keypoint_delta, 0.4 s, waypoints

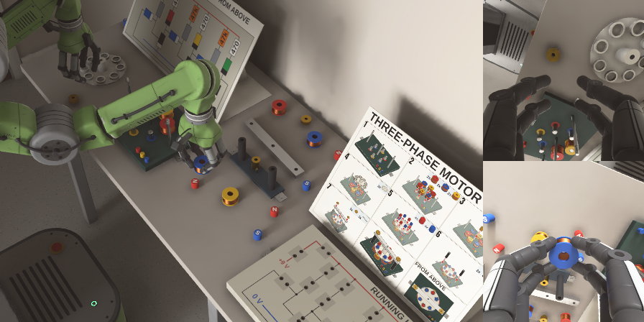R -86 1097 951, 0 100 0, -84 0 54, 16, tips 19 -15 145, 18 17 145, -18 17 146, -18 -16 146. L -421 1115 1288, 0 100 0, 43 0 90, 32, tips 19 24 146, 18 -24 146, -18 -25 146, -18 25 147. Base. Camera 2005, 0 75 66, 100 0 0

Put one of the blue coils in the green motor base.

R444471625487500510512500491t500512495i500481492m500479491r500521491 L500499501502501504498500495t500499500i500500500m500500500r500500500 B500500500
